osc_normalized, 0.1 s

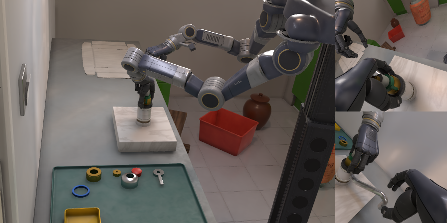R 548 -209 200, 27 21 -94, 74 57 34, 46, tips 15 17 124, 24 77 125, 7 77 125, -10 40 66, -21 39 60. L 536 -38 146, -1 0 -100, 25 97 0, 52, tips 15 -14 125, 24 -81 126, 6 -81 126, -10 -40 66, -21 -39 59. Base. Camera 375 1434 884, 4 -89 -46, -99 -11 11

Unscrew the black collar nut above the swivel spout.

[0.000, 0.000, 0.000, 0.000, 0.000, 0.000, 0.05, 0.000, 0.000, 0.000, 0.000, 0.000, 0.000, 0.000, 0.000, 0.000, 0.000, 0.000, 0.000, 0.000, 0.000, 0.000, 0.000, 0.000, 0.000, 0.001, -0.005, 0.003, 0.30, 0.009, -0.074, -0.032, -0.004, 0.039, -0.009, -0.001, 0.036, -0.013, 0.000, 0.000, 0.000, 0.000, 0.000, -0.006, 0.000, 0.000, 0.000]
